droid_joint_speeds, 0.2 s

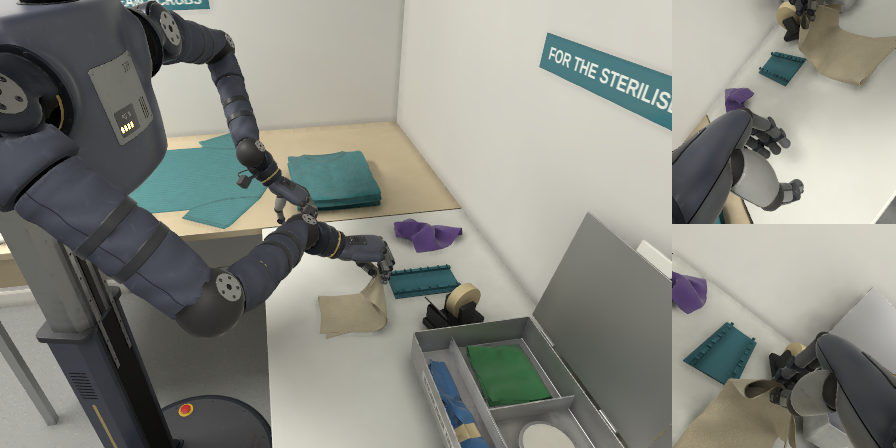R joints 42 6 -89 77 -18 -60 87, 536 104 967, 36 9 -93, 90 22 37, 0, tips 15 36 126, 22 51 126, 3 52 126, -13 47 122, -28 49 109. L joints 15 76 -78 123 -14 -41 90, 318 300 952, 1 0 -100, -99 15 -1, 41, tips 16 -19 124, 21 -75 125, 3 -75 125, -13 -76 121, -27 -78 109. Torso joints 937. Base. Camera 496 -663 1611, -6 83 -56, 100 6 -1

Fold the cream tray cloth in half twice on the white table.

[0.00, 0.00, 0.00, -0.03, 0.00, 0.02, 0.01, 1.00, 0.000, 0.000, 0.000, 0.000, 0.000, 0.000, 0.000, 0.000, 0.000, 0.000, 0.000, 0.000, 0.000, 0.000, 0.000, 0.00, 0.00, 0.00, 0.00, 0.00, 0.00, 0.00, 0.57, 0.000, 0.000, 0.000, 0.000, 0.000, 0.000, 0.000, 0.000, 0.000, 0.000, 0.000, 0.000, 0.000, 0.000, 0.000, 0.000, 0.000, 0.000, 0.00]
